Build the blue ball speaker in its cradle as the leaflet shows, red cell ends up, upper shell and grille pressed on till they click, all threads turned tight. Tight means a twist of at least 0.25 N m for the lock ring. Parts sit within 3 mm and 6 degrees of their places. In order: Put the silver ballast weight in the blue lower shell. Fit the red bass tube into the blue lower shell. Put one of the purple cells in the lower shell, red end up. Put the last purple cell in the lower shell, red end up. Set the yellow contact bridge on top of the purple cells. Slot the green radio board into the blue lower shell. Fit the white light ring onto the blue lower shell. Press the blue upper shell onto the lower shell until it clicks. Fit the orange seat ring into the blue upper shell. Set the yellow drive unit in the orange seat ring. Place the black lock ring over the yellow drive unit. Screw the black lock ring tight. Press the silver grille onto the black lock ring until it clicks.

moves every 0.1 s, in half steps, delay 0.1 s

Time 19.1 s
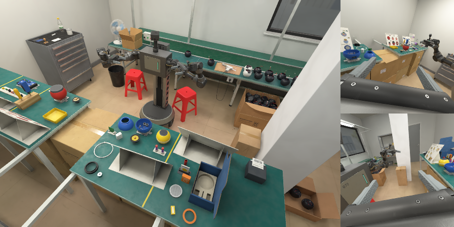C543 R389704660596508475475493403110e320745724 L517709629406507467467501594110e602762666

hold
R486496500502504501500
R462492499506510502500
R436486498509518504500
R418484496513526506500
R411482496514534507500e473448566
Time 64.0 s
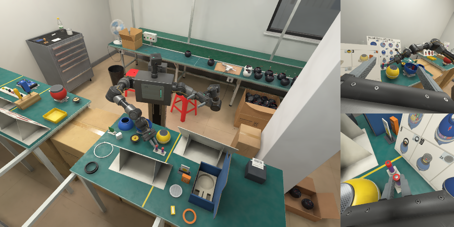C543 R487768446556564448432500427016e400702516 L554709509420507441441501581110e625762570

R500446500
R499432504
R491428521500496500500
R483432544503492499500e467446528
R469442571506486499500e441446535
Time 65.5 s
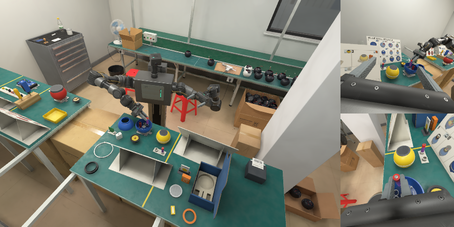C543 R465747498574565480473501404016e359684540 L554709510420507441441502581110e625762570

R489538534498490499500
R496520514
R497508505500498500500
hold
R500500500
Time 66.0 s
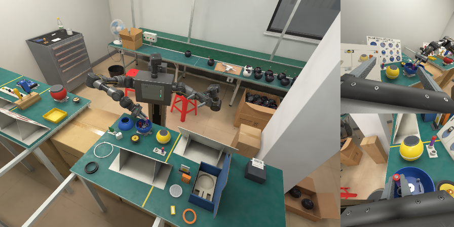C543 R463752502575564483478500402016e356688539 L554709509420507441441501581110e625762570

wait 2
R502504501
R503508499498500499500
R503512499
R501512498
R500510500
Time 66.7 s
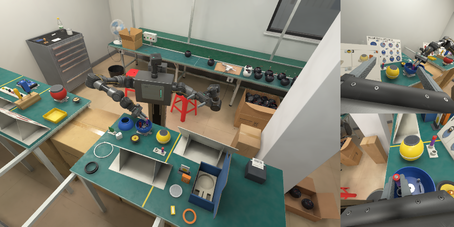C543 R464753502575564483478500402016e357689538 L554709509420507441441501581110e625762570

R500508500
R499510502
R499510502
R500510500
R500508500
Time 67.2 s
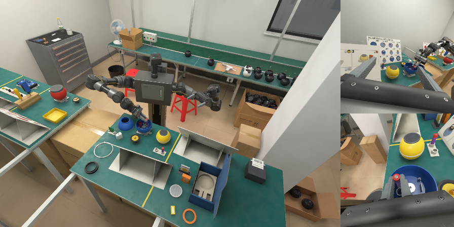C543 R464756502575564483478500402016e357691537 L554709509420507441441501581110e625762570

hold
hold
hold
R500506500
R500514500
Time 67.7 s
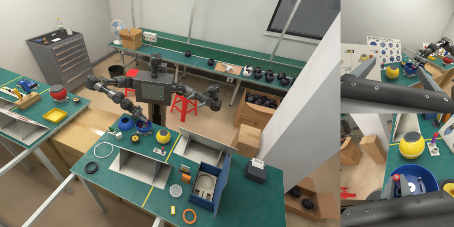C543 R464757502575564483478500402016e357691537 L554709509420507441441501581110e625762570

R500518500
R500518500500500500510e502506494
R500512500500500500509e502502497
Re501500498
hold
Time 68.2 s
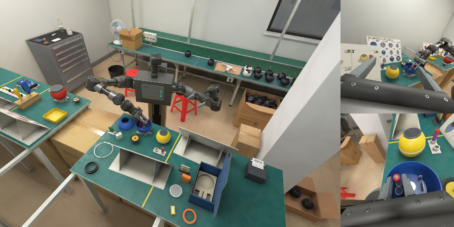C543 R464761502575564483478500402025e357693536 L554709509420507441441501581110e625762570

R500496500
R499484502
R500466500
R500444500
R503432492
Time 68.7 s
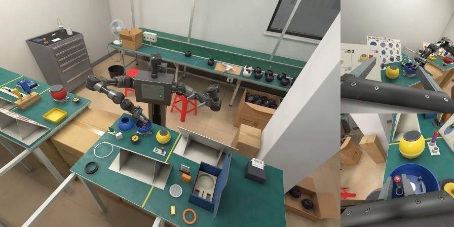C543 R464755502575564483478500402025e357690538 L554709509420507441441501581110e625762570

R518450462501504498500e523474501
R536478425502506497506e548494472
R548502400502508497500e564510451
R549508391501510498512
R548508395501512498500
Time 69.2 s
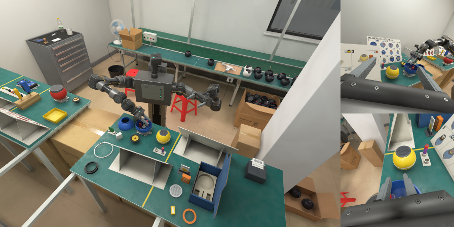C543 R472749485575563480473502404037e368688532 L554709509420507441441501581110e625762570

R547506397500512500505
R547506397500512500500
R547508394500510500500
R550514396497510501500
R552520400497510501500
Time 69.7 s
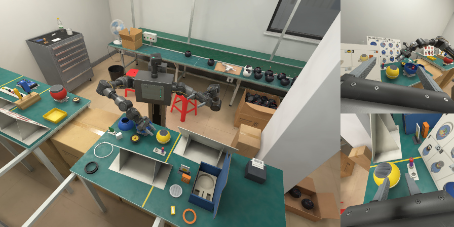C543 R484751460573563474465502406042e387695521 L554709509420507441441501581110e625762570

R553524410496508502500
R547526423498506503500
R537524445
R522518467
R510510485
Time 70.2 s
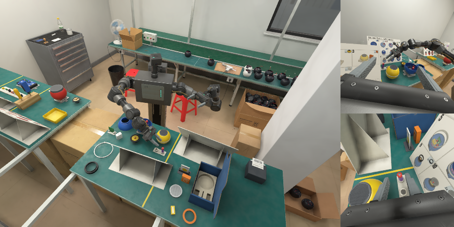C543 R494757443571564471462501408042e405703515 L554709509420507441441501581110e625762570

hold
hold
hold
R505512496
R511526495500500500496
R515538496
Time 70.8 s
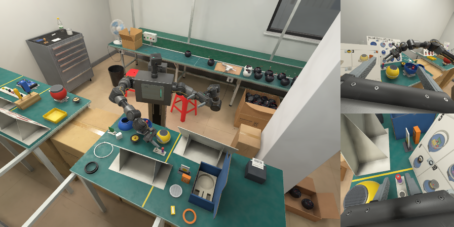C543 R495758442571564471461500408042e407706515 L554709509420507441441501581110e625762570

R516538494500500500491
R516536494
R513532494499500502488
R509526497
R508520498
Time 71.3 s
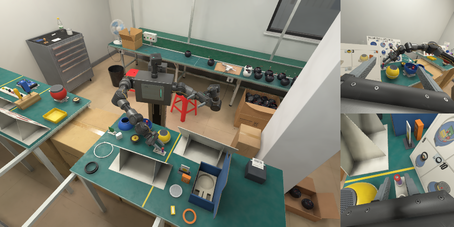C543 R499768441570565471462500408030e412711513 L554709509420507441441501581110e625762570

R504512498
hold
hold
hold
R500498500501500498470
hold
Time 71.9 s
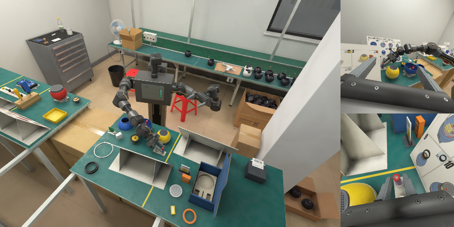C543 R500769441571564471462500408030e412713513 L554709509420507441441501581110e625762570

hold
hold
hold
hold
R499492502
R499478502
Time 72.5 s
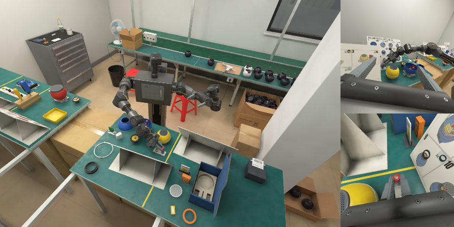C543 R500768440571564471462501408016e412713513 L554709509420507441441501581110e625762570

R500458500
R500442500
R496432507499500502500
R487428520498500503500
R469432539498498503500e456428523
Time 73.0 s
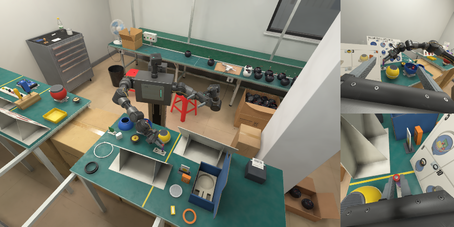C543 R499756442570565470461500408016e411704515 L554709509420507441441501581110e625762570

R451442563497496505500e431424528
R436454578497492505500
R431460586497488505500
R428466587499486504500
R427472588499484504500
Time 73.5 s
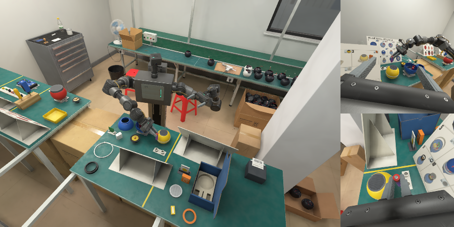C543 R484744459570566473467495406016e390688524 L554709509420507441441501581110e625762570

R427476591501484503500
R425480592502482501500
R425488592503482499500e410480553
R426496593503480499500
R430508595504480498500
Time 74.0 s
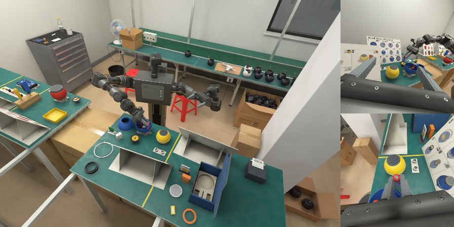C543 R465740483572567484482495402016e368682536 L554709509420507441441501581110e625762570

R437520598505480496500
R452536593505482496500
R475550584505484496500
R496552564505488496500
R508542539505494496500
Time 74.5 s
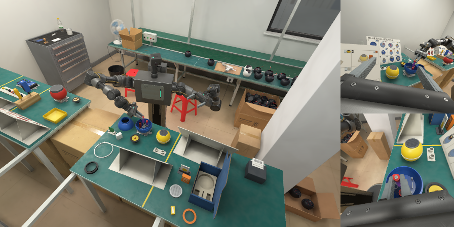C543 R457748502576565494494499400016e353687542 L553709510420507441441502581110e625762570

R508526520
R504512508501498498500
hold
hold
hold
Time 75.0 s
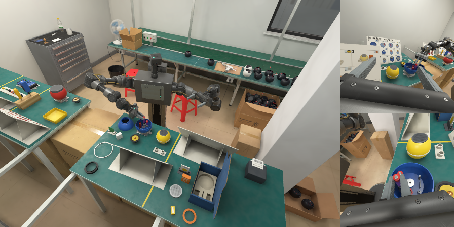C543 R458752504577564496495500400016e352690541 L554709509420507441441501581110e625762570

R501504498e506496499
R503510499
R503514499
R503512499
R501510498
R500508500
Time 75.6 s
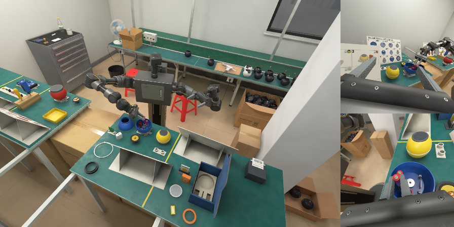C543 R458754504577564496495500400016e353690540 L554709509420507441441501581110e625762570

R499510502
R499510502
R500510500
R500508500
hold
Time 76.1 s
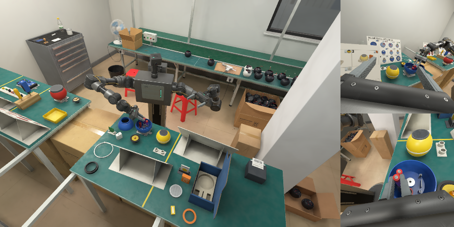C543 R458757504577564496495500400016e353692539 L554709509420507441441501581110e625762570

hold
hold
R500506500 L521490494498500503500
R500514500 L548478486494500508500
R500520500 L578466477487500516500
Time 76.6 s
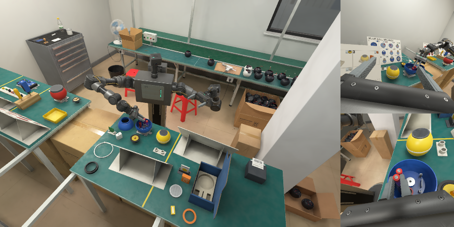C543 R458758504577564496495500400016e353693539 L558707508419504441441501581110e624762570

R500518500500500500510 L594458471483500522500
R500512500500500500509 L604454466481500526500
R500502500 L607450466479500527500
R500484500 L606450467481500528500
R500466500 L602452467482502527500
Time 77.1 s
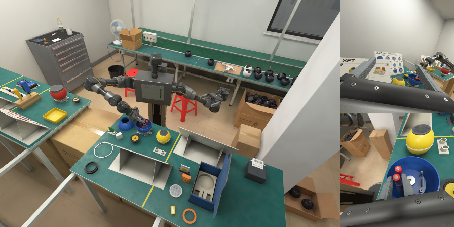C543 R458760504577564496495500400025e353694538 L582696501421479443441502581110e623766569

R498442499500502500500e500464522 L583458462484508521500
R492430497500504500500 L562464455486516514500
R467440488500516500500 L533472440490524508500
R442464476500528500500 L513478427494528506500
R436484474500532500500 L504484426502518501500
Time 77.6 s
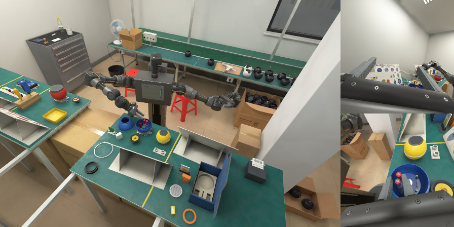C543 R453747502576564489486500401025e349687546 L596688488416465458454504589110e626753565

R448492477500526500500 L504490433509504497500
R462492484500522500500 L507492440513496494500
R468492486500520500500 L512494446513494494500
R473494487500518500500e488492521 L510494456512492496500
R476498489500516500500 L507496468511490495500
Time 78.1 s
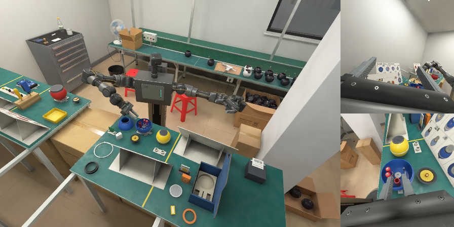C543 R443745497573564475467500406025e343687553 L598686474415472456455498589110e628737564

R479498491500514500500 L502496475509490497500
R481496492502512501500 L507496478509490497500
R481496492499512502500 L508498477509490497500
R479496491499514502500 L508496477509490497500
R473496489500518500500 L509496472512486496500
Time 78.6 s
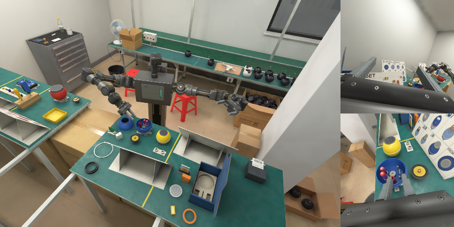C543 R439744495569564466456500410025e341686556 L600686469418478447447493585110e628731564

R467494485500522500500 L511496469515484496500
R462496484500526500500 L512496467517480492500
R456494480500530500500 L516496465518478491500
R448494477500536500500 L520496463522472488500
R442492476500540500500e494484527 L523496462525470488500
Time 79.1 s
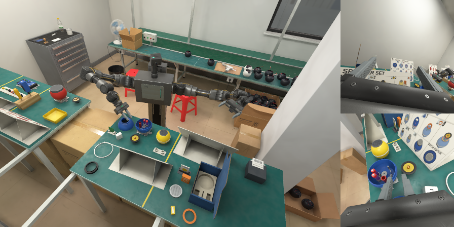C543 R429743491560564452437500422025e338685561 L604685460428491432433485573110e625725557

R442490476500540500500 L523496465525470488500
R440490474500540500500 L526496469525470488500
R440492474500540500500 L527496470525470488500
R437490475500542500500 L526496472525470488500
R436490474500542500500e501494506 L527496474526470486500e478444486
